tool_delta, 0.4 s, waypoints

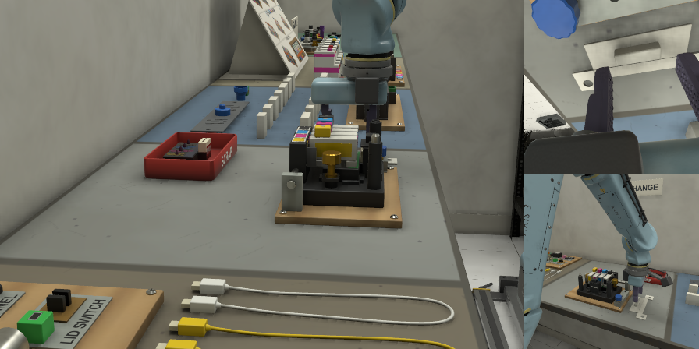R 148 250 1074, 0 100 -1, -99 1 14, 50. Base. Camera 1141, 0 27 96, 100 1 0

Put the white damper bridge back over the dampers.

R500504525499499500500 B500500500
